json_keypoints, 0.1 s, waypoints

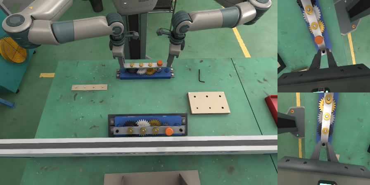R 423 -140 105, -1 0 -100, 98 -21 -1, 23. L 468 132 105, 0 0 -100, -94 33 0, 23. Base. Camera 933 -126 736, -44 7 -90, 18 98 -1
{"right": {"points": [424.0, -139.6, 225.4, 402.2, -135.2, 105.6, 444.2, -144.3, 105.3]}, "left": {"points": [467.8, 132.1, 225.2, 447.4, 138.8, 105.2, 487.9, 124.7, 105.2]}, "base": [0.0, 0.0, 0.000]}

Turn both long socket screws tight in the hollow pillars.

{"right": {"points": [423.5, -140.5, 225.7, 413.2, -138.5, 105.7, 432.7, -142.9, 105.7]}, "left": {"points": [468.1, 132.1, 225.3, 458.4, 135.0, 105.3, 477.4, 128.6, 105.3]}, "base": [-0.2, -0.1, 0.000]}
